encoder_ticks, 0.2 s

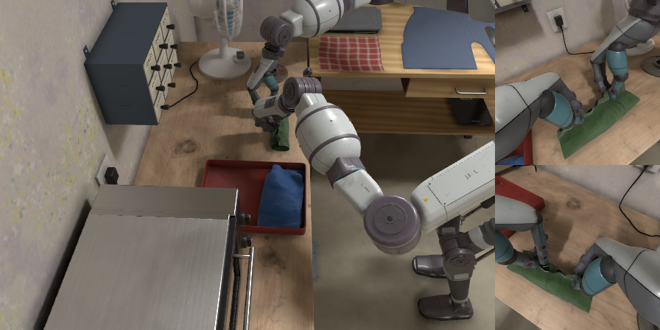R joints 98 49 -78 91 81 -67 39, 764 -195 863, -42 22 -88, 91 16 -39, 0, tips 21 51 151, 31 67 154, 6 66 152. L joints 88 27 -69 100 44 -71 65, 753 -85 876, -12 -26 -96, -98 16 8, 0, tips 22 -49 154, 32 -64 155, 7 -61 153. Torso joints 436. Base. Camera 700 984 1855, 9 -67 -74, -100 -9 -4
3161,2601,1158,3083,2970,1282,2494,0,21,51,151,31,67,154,6,66,152,3045,2356,1262,3191,2552,1244,2782,0,22,-49,154,32,-64,155,7,-61,153,436,0,0,2048

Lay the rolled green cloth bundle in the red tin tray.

3163,2604,1159,3087,2971,1279,2496,0,24,67,145,29,54,149,6,64,151,3046,2356,1263,3191,2553,1242,2782,0,24,-74,145,29,-46,148,6,-56,151,436,0,0,2048
